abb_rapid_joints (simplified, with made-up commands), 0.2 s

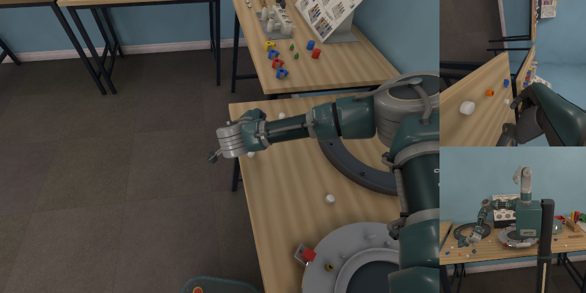R joints 86 18 -121 100 27 -87 65, 576 -72 887, 27 -68 -68, 93 36 1, 18, tips 15 24 125, 15 70 126, 6 43 74, -10 40 66, -21 39 59. Torso joints 730. Base. Camera 126 7 1440, 56 7 -82, 13 -99 0
MoveAbsJ [86.5,18.2,-121.3,100.2,26.6,-87.4,65.5], v10, fine, tool0;
g_MoveTo 17.7;
Set_thumb [14.8,23.8,124.6];
Set_index [15.4,69.8,125.7];
Set_middle [6.2,43.3,74.1];
Set_ring [-9.9,40.1,65.8];
Set_little [-21.3,39.4,59.5];
Set_torso [729.9];
Set_base [0.0,0.0,0.0];

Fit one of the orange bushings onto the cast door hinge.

MoveAbsJ [82.8,12.2,-122.4,93.0,22.5,-83.9,62.1], v300, fine, tool0;
g_MoveTo 17.3;
Set_thumb [14.7,24.1,124.9];
Set_index [15.2,69.9,125.8];
Set_middle [6.2,43.4,74.2];
Set_ring [-9.9,40.2,65.7];
Set_little [-21.0,39.4,59.5];
